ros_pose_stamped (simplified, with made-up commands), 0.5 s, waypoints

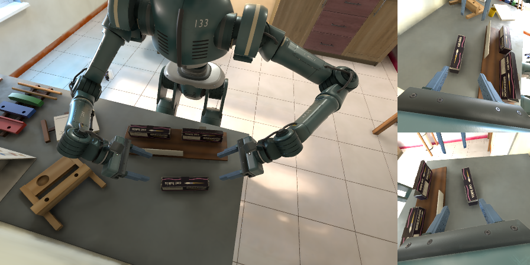R 492 -9 110, -21 72 -67, 96 28 0, 70. L 424 225 109, 21 -72 -67, -96 -27 -1, 70. Base. Camera 716 186 680, -57 -10 -82, -24 97 6
right_pose: {position: {x: 0.4919, y: -0.0086, z: 0.1095}, orientation: {x: -0.549, y: -0.730, z: -0.245, w: 0.326}}
right_gripper: {position: 0.0695}
left_pose: {position: {x: 0.4242, y: 0.2254, z: 0.1089}, orientation: {x: 0.728, y: -0.551, z: 0.327, w: 0.244}}
left_gripper: {position: 0.0697}
base: {forward: 0.0000, left: 0.0000, turn_left: 0.000}

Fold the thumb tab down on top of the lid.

finished: true
